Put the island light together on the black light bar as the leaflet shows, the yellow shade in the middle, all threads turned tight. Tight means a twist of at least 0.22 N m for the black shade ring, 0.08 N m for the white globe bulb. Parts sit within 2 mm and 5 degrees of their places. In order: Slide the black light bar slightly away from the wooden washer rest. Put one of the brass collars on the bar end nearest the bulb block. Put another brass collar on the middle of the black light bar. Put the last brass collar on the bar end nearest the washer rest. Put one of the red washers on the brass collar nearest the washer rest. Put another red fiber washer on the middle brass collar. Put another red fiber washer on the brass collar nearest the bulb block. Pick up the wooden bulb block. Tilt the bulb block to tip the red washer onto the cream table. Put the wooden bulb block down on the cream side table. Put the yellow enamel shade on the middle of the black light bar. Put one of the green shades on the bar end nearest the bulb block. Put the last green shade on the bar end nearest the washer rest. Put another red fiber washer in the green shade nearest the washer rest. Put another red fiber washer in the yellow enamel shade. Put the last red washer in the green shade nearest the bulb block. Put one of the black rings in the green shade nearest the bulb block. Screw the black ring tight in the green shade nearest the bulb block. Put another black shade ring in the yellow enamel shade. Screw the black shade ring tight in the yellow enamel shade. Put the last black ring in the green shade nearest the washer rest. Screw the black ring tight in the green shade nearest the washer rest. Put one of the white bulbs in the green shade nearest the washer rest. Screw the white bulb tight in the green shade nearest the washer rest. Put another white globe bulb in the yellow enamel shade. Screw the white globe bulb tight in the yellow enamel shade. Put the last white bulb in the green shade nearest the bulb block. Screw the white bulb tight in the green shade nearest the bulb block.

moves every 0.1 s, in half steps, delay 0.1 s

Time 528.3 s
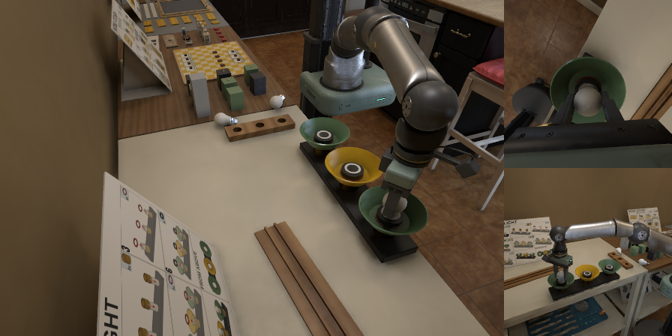C541 R568629361500600501435501424044e572571451

R501500498498536501500
R499500498498536499500
R499500498500530500500
R498500501500520500500
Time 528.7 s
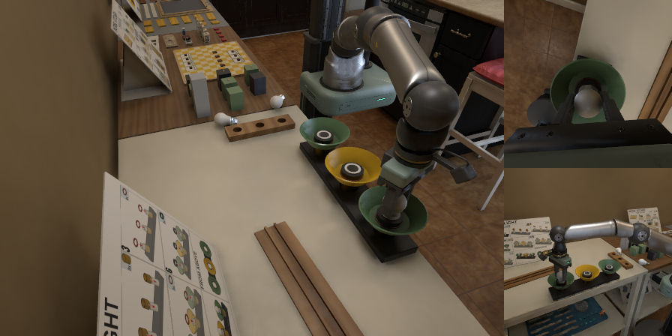C541 R568629361500600501419500441044e573571451

R499500498500516500500
R499500498500516500500
R499500498500514500500
R499500498500514500500
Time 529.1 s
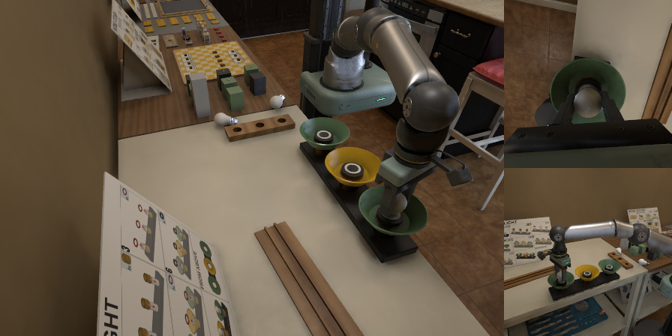C541 R568629361500600501414501448043e573571450

R499500498500522500500
R499500498498530501500
R498500501498524501500
hold
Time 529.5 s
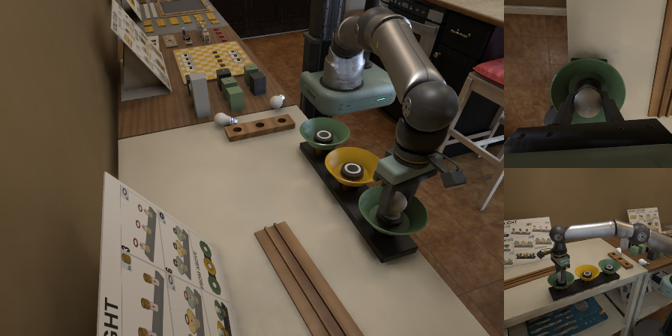C541 R568629361500600500408500461043e573570451

hold
R499500498500504500511
hold
hold
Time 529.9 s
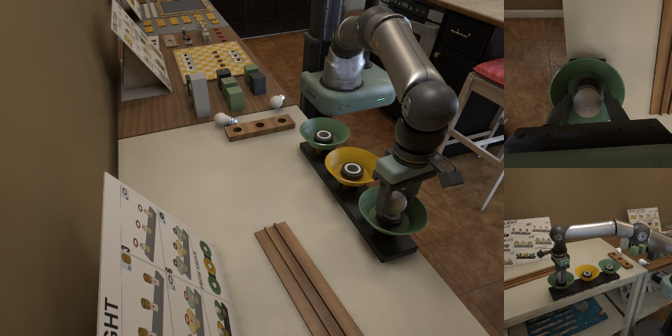C541 R567629360500600500407500463054e573571451

R502478501
R501452502
R486434517502494499500
R467432537503484497500
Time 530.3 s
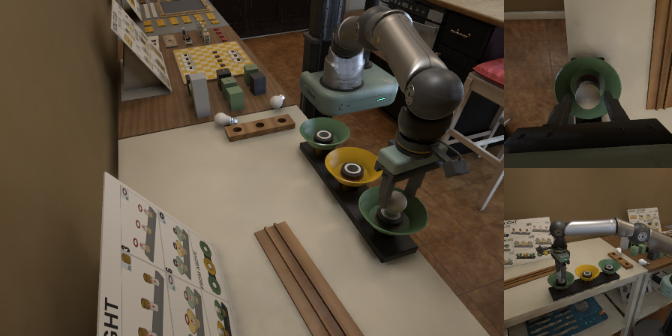C541 R567620362500600501408501462054e573569452

R447456560504478493500
R434492577506476492500
R424512588505472490500e443420568
R422516593503468489500e439432569
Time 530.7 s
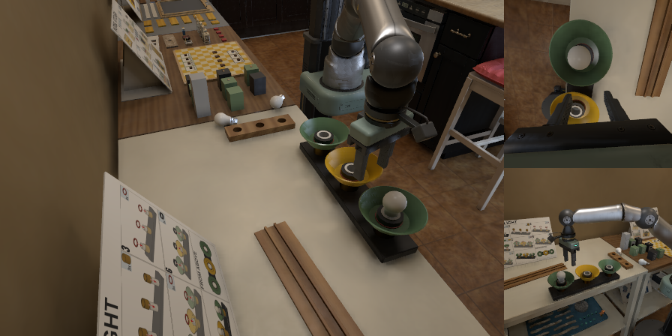C541 R553616378506600505417508445054e563550465

R417516597505466488500e442448564
R419516596505466488500
R417516597504464486500
R417516597504464486500
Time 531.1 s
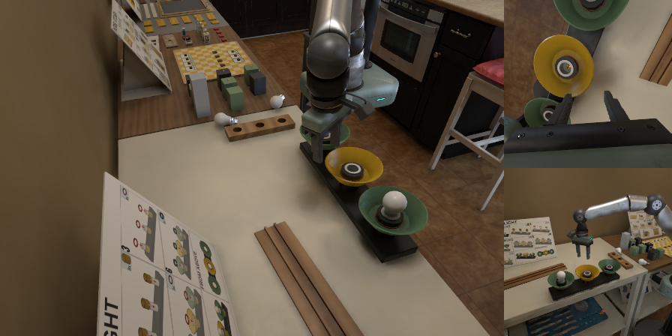C541 R534620400514599510436516425054e551540478

R417518597502464485500
R417516597501462483500e448490549
R417516597501462483500e446496548
R417518597501462483500
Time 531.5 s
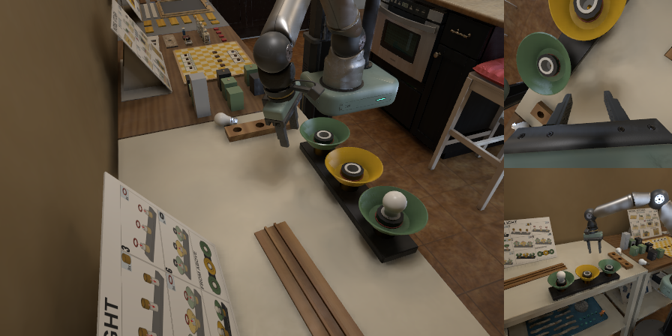C541 R516624422522596515462523410054e540537490

R417516597499462484500
R417516597499464484500
R417516597497466482500
R417516597497466482500e446516542
